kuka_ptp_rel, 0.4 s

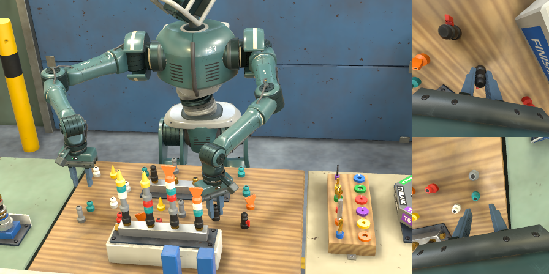R joints 91 53 -95 82 -89 86 -146, 522 -341 107, -1 -1 -100, -10 -100 1, 36. L joints 86 9 -101 48 -85 78 -109, 599 85 43, 1 0 -100, 52 -85 0, 20. Torso joints 439. Base. Camera 2057 207 1179, -86 -8 -51, -6 100 -6

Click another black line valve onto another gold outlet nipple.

R: PTP_REL {A1 -0.02, A2 -0.03, A3 0.00, A4 -0.09, A5 0.01, A6 -0.01, A7 -0.06}
L: PTP_REL {A1 5.48, A2 9.28, A3 0.65, A4 23.40, A5 -0.47, A6 2.68, A7 -1.60}
L: GRIP(17.4)
